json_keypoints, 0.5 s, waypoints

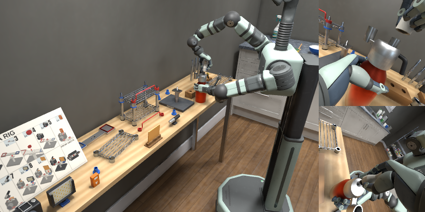R 437 -263 251, 1 -2 -100, -99 -13 -1, 20, tips 13 23 104, 18 55 105, 3 55 105, -10 50 102. L 450 -266 118, 14 -95 -26, -99 -14 -1, 72, tips 15 3 105, 18 -85 106, 4 -78 106, -10 -81 103. Base. Camera 428 1490 914, 16 -86 -49, -98 -18 1
{"right": {"points": [435.8, -261.1, 370.6, 456.4, -260.7, 250.7, 417.2, -266.0, 250.5], "thumb": [12.8, 22.5, 104.2], "index": [17.6, 54.5, 105.2], "middle": [3.2, 54.9, 104.8], "ring": [-10.4, 50.2, 102.4]}, "left": {"points": [433.5, -151.3, 150.0, 404.7, -272.4, 118.0, 495.9, -259.2, 118.7], "thumb": [15.1, 3.3, 104.8], "index": [18.5, -84.9, 105.6], "middle": [3.7, -78.1, 105.7], "ring": [-10.1, -80.6, 102.6]}, "base": [0.0, 0.0, 0.000]}

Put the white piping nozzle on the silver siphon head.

{"right": {"points": [440.3, -259.9, 359.0, 453.5, -260.4, 239.1, 429.2, -263.7, 238.9], "thumb": [14.0, 40.0, 99.0], "index": [17.3, 43.5, 101.0], "middle": [3.6, 48.2, 102.2], "ring": [-10.4, 50.4, 102.4]}, "left": {"points": [432.8, -152.0, 148.2, 410.7, -272.0, 115.8, 488.2, -260.9, 116.5], "thumb": [12.9, -37.8, 103.4], "index": [17.0, -62.6, 108.4], "middle": [3.2, -66.3, 104.0], "ring": [-10.1, -72.6, 102.6]}, "base": [-0.1, -0.1, 0.000]}
